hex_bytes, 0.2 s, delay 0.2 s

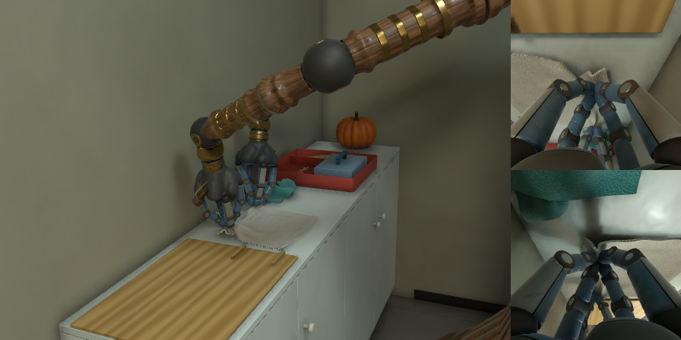R -29 588 1617, -12 96 -25, 35 -19 -92, 3, tips 0 -11 180, 15 3 179, 4 11 181, -5 1 181. L -104 592 1461, 12 96 25, -93 20 -31, 3, tips 0 10 179, 12 -2 178, -3 -13 178, -8 0 180. Base. Camera 1391, -1 29 96, 100 4 0

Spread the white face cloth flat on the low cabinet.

8057FB82C800800800FFF8008008008008008008008008008008008007FD81581C800800800FFF800800800800800800800800800800800800800800800
